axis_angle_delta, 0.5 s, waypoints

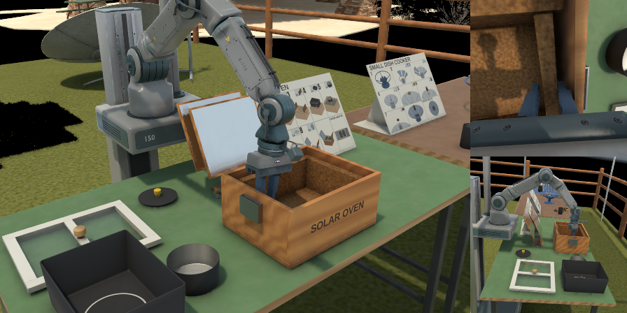R 632 19 120, 1 -14 -99, 5 -99 15, 27. Base. Camera 1414 -609 656, -76 52 -39, 57 82 -2

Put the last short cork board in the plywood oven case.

position: 0.0 0.1 2.0; rotation: -0.98 0.17 0.11 0.4; gripper: 2.4
base: 0.0 0.0 -0.1
